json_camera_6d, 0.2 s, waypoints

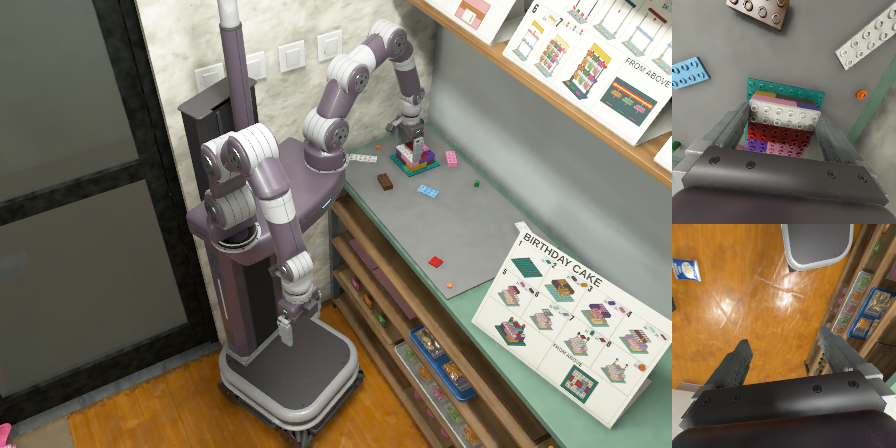R -85 248 1551, 2 71 70, 61 -56 56, 94. L 244 -252 2155, 3 71 71, -48 -61 63, 94. Base. Camera 2231, -2 -71 -70
{"right": {"position": [-0.085, 0.248, 1.551], "rotation": [-0.792, -0.421, 0.443, 0.611, -0.563, 0.557], "gripper": 0.094}, "left": {"position": [0.244, -0.252, 2.155], "rotation": [-0.877, 0.355, -0.324, -0.480, -0.611, 0.629], "gripper": 0.094}, "base": [0.000, 0.000, 0.000]}

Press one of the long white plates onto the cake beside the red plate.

{"right": {"position": [-0.085, 0.248, 1.551], "rotation": [-0.792, -0.421, 0.443, 0.611, -0.564, 0.556], "gripper": 0.094}, "left": {"position": [0.242, -0.264, 2.144], "rotation": [-0.868, 0.365, -0.336, -0.495, -0.605, 0.623], "gripper": 0.094}, "base": [0.000, 0.000, 0.000]}
